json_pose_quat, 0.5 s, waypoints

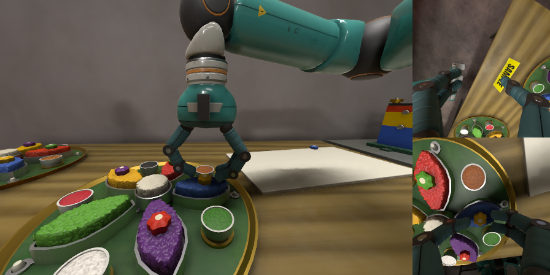R 394 -81 49, 1 1 -100, -35 -94 -1, 32, tips 0 -26 130, 12 23 131, -12 23 131. L 304 442 153, 0 1 -100, 99 17 0, 70, tips 0 44 145, 12 -43 146, -12 -43 147. Base. Camera 187 -25 169, 94 -26 -23, -26 -96 0
{"right": {"position": [0.394, -0.081, 0.049], "rotation": [0.003, -0.984, 0.180, -0.002], "gripper": 0.032, "thumb": [0.000, -0.026, 0.130], "index": [0.012, 0.023, 0.131], "middle": [-0.012, 0.023, 0.131]}, "left": {"position": [0.304, 0.442, 0.153], "rotation": [0.003, -0.644, -0.765, -0.002], "gripper": 0.070, "thumb": [0.000, 0.044, 0.145], "index": [0.012, -0.043, 0.146], "middle": [-0.012, -0.043, 0.147]}, "base": [0.000, 0.000, 0.000]}

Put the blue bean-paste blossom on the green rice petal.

{"right": {"position": [0.452, -0.250, 0.069], "rotation": [0.002, -0.989, 0.151, -0.002], "gripper": 0.036, "thumb": [0.000, -0.027, 0.129], "index": [0.012, 0.026, 0.130], "middle": [-0.012, 0.026, 0.131]}, "left": {"middle": [-0.012, -0.044, 0.147]}}
